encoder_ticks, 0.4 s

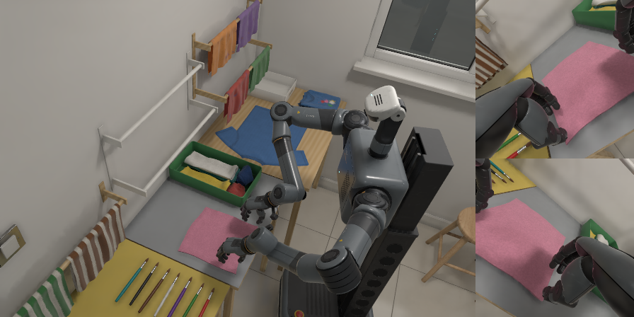R joints 79 34 -101 124 39 -92 132, 437 29 69, -1 0 -100, 96 -29 -1, 34, tips 17 21 124, 26 72 125, 6 72 124, -15 72 121. L joints 87 86 -126 129 16 -30 90, 492 218 69, -2 0 -100, -96 30 2, 35, tips 17 -21 124, 26 -73 125, 6 -72 125, -15 -73 121. Torso joints 617. Base. Camera 465 1039 1346, 4 -73 -68, -99 -12 7
2949,2431,898,3454,2494,1001,3555,34,17,21,124,26,72,125,6,72,124,-15,72,121,3039,3030,612,3514,2235,1704,3067,35,17,-21,124,26,-73,125,6,-72,125,-15,-73,121,617,0,0,2048

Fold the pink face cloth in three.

2958,2452,877,3467,2452,1057,3490,35,17,21,124,26,72,125,6,72,124,-15,72,121,3043,3037,602,3497,2225,1786,2988,34,17,-22,124,26,-72,125,6,-72,125,-15,-72,121,617,0,0,2048
